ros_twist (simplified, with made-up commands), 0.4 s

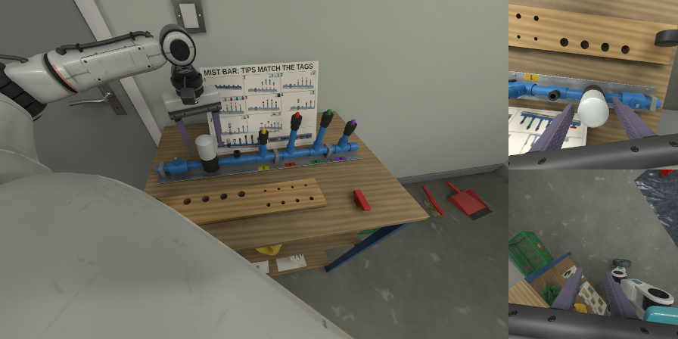R 320 -384 193, 1 0 -100, -100 7 -1, 45. L 394 394 116, 0 0 -100, -84 54 0, 80. Base. Head 33 49. Camera 135 43 468, 55 36 -75, 55 -84 0

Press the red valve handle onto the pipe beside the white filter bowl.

right_twist: {linear: {x: 0.000, y: 0.000, z: 0.000}, angular: {x: 0.00, y: 0.00, z: 0.00}}
right_gripper: {position: 0.045}
left_twist: {linear: {x: 0.000, y: 0.000, z: 0.048}, angular: {x: 0.00, y: 0.00, z: 0.00}}
left_gripper: {position: 0.080}
cmd_vel: {linear: {x: 0.000, y: 0.000}, angular: {z: 0.000}}
head: {pan: 0.00, tilt: 0.00}
